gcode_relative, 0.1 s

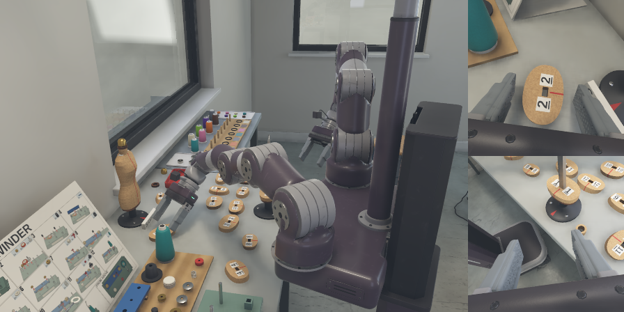R 236 -376 157, 21 73 -65, 96 -29 -1, 66. L 570 36 44, 21 74 -64, 96 -27 0, 78. Base. Camera -178 877 756, 46 -79 -41, -87 -49 -3

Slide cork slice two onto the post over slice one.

T2 G91 G1 X1.5 Y2.7 Z-5.3
